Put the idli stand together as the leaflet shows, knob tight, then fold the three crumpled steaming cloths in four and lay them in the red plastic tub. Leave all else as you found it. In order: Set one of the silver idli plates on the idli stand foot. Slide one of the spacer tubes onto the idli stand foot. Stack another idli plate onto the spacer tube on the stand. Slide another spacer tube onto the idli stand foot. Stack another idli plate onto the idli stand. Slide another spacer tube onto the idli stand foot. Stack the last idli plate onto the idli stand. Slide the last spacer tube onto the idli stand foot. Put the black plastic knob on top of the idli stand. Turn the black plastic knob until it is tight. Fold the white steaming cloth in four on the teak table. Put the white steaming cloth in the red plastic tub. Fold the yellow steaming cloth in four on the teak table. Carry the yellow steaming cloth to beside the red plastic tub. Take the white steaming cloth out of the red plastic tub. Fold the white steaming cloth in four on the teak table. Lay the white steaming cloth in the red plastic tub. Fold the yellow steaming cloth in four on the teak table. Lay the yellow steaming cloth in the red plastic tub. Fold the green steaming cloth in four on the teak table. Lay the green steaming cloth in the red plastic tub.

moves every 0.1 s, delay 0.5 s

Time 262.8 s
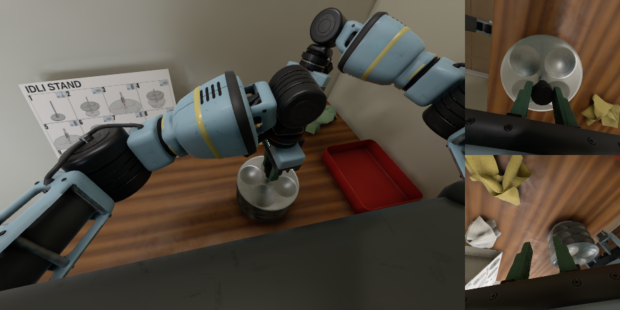C552 R542590357473591470575500433035e602546311 L525595310500600501477499597033e452558292

L500508499499508500500
L500508499499508501500
L500508499499507501500
L500508499500507500500
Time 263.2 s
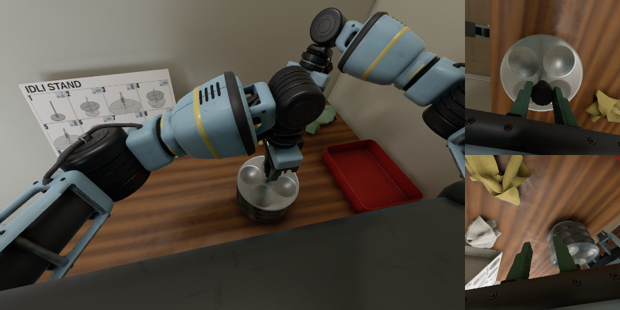C552 R542590357473591470575500433035e602546311 L525595310500600501485499599033e453558292

L500508499500507500500
L500508499499507500500
L500508499499507501500
L500508499499507501500
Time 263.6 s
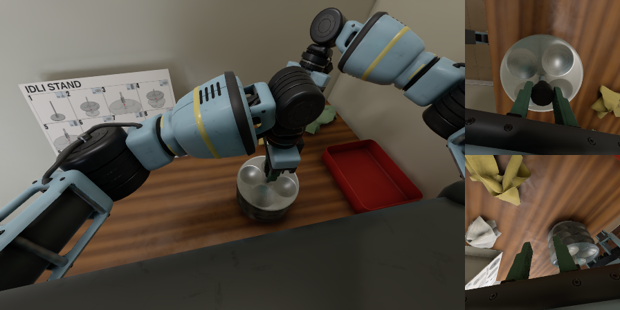C552 R542590357473591470575500433035e602546311 L525595310500600500494500600033e452558292

L500508499499507500500
L500507499499506500500
L500508499499505501500
L500508499499504501500
